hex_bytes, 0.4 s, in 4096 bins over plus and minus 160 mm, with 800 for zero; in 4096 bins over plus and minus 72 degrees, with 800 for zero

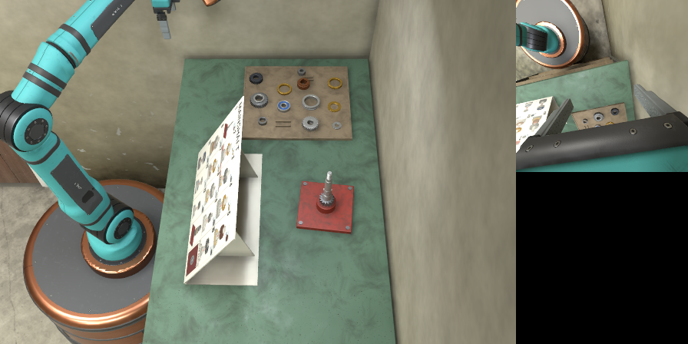R -299 1124 1290, 0 100 0, 4 0 100, 110. Base. Camera 1399, -3 83 56, 100 4 0

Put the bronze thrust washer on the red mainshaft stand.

4727389887FF7707AF0D2800800800
